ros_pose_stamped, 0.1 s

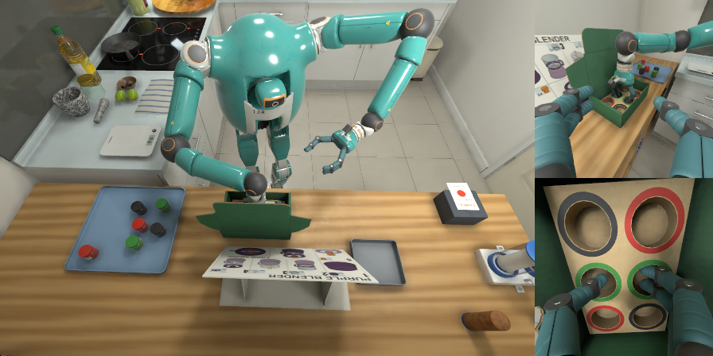R 501 -138 24, 1 -2 -100, 96 -28 1, 45, tips 0 -32 145, 12 31 146, -12 31 146. L 429 95 219, 30 -93 -21, -95 -30 1, 84, tips 0 51 145, 12 -50 146, -12 -50 147. Base. Camera 872 -180 882, -52 12 -85, 24 97 -1
right_pose: {position: {x: 0.5008, y: -0.1377, z: 0.0242}, orientation: {x: 0.799, y: 0.601, z: -0.003, w: 0.008}}
right_gripper: {position: 0.0455}
right_thumb: {thumb_x: 0.0000, thumb_y: -0.0318, thumb_z: 0.1452}
right_index: {index_x: 0.0115, index_y: 0.0307, index_z: 0.1463}
right_middle: {middle_x: -0.0115, middle_y: 0.0308, middle_z: 0.1463}
left_pose: {position: {x: 0.4289, y: 0.0950, z: 0.2187}, orientation: {x: 0.630, y: -0.458, z: 0.505, w: 0.372}}
left_gripper: {position: 0.0835}
left_thumb: {thumb_x: 0.0000, thumb_y: 0.0507, thumb_z: 0.1453}
left_index: {index_x: 0.0115, index_y: -0.0496, index_z: 0.1464}
left_middle: {middle_x: -0.0115, middle_y: -0.0502, middle_z: 0.1468}
base: {forward: 0.0000, left: 0.0000, turn_left: 0.000}

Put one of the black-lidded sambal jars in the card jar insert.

right_pose: {position: {x: 0.5008, y: -0.1377, z: 0.0267}, orientation: {x: 0.799, y: 0.601, z: -0.003, w: 0.008}}
right_gripper: {position: 0.0460}
right_thumb: {thumb_x: 0.0000, thumb_y: -0.0315, thumb_z: 0.1451}
right_index: {index_x: 0.0115, index_y: 0.0306, index_z: 0.1462}
right_middle: {middle_x: -0.0115, middle_y: 0.0306, middle_z: 0.1462}
left_pose: {position: {x: 0.4289, y: 0.0950, z: 0.2186}, orientation: {x: 0.630, y: -0.458, z: 0.505, w: 0.372}}
left_gripper: {position: 0.0838}
left_thumb: {thumb_x: 0.0000, thumb_y: 0.0508, thumb_z: 0.1453}
left_index: {index_x: 0.0115, index_y: -0.0496, index_z: 0.1463}
left_middle: {middle_x: -0.0115, middle_y: -0.0500, middle_z: 0.1475}
